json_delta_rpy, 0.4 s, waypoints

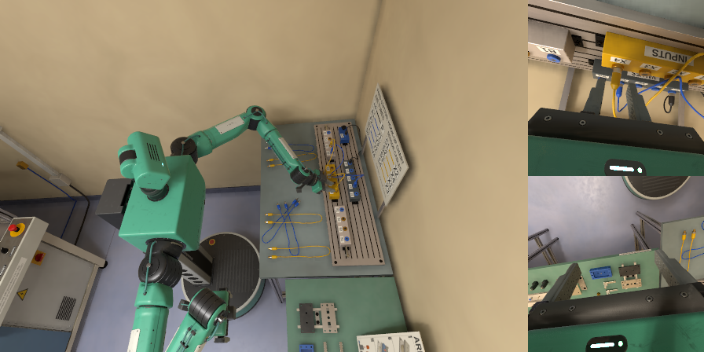R 299 -386 372, 0 0 -100, 0 100 0, 110. L 726 218 99, 75 1 -66, -3 100 -1, 32. Base. Camera 527 -484 1298, -10 55 -83, 99 0 -12

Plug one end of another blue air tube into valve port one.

{"right": {"position": {"x": -0.2, "y": -0.1, "z": 0.0}}, "left": {"position": {"x": -55.6, "y": 10.4, "z": 63.2}, "rotation": {"roll": 0.1, "pitch": 8.1, "yaw": -0.5}}, "base": {"forward": -0.1, "left": -0.1, "turn_left": 0.0}}
